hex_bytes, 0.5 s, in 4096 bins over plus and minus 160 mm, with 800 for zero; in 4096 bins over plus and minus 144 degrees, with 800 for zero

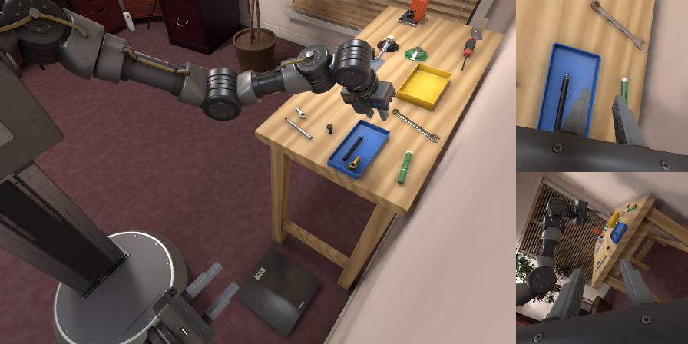R -92 576 190, 67 -1 74, 51 73 -45, 45. L 288 543 602, 51 84 18, 72 -30 -62, 28. Camera 683, -4 79 61, 100 5 0

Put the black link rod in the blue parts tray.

done
